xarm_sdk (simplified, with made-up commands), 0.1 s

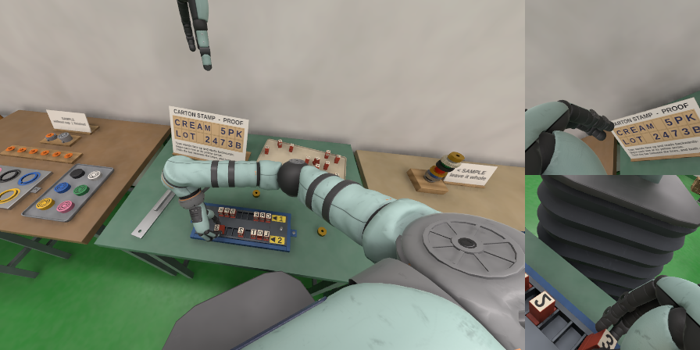R 346 -1 55, 2 -38 -93, -92 36 -17, 13, tips 12 25 104, 20 52 105, 5 51 106. L 462 -72 471, 0 0 -100, -100 0 0, 81, tips 13 10 103, 20 -89 104, 5 -89 105. Base. Head -23 47. Camera 104 -31 571, 58 -27 -77, -39 -92 3
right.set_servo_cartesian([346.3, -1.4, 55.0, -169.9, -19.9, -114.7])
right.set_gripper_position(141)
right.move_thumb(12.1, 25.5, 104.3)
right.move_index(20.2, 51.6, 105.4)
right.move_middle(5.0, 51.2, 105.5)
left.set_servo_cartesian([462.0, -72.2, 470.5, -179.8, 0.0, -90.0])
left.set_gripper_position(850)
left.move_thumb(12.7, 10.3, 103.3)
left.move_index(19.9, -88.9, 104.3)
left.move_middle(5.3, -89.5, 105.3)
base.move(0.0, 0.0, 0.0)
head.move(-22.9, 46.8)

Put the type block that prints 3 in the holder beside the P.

right.set_servo_cartesian([345.6, 1.4, 54.0, -170.4, -18.7, -114.8])
right.set_gripper_position(5)
right.move_thumb(12.6, 35.7, 101.4)
right.move_index(19.3, 46.0, 103.4)
right.move_middle(4.8, 45.3, 102.9)
left.set_servo_cartesian([462.1, -72.4, 470.5, -179.8, 0.1, -90.0])
left.move_index(20.0, -89.0, 104.3)
left.move_middle(5.4, -89.5, 105.3)
base.move(0.0, -0.1, 0.0)
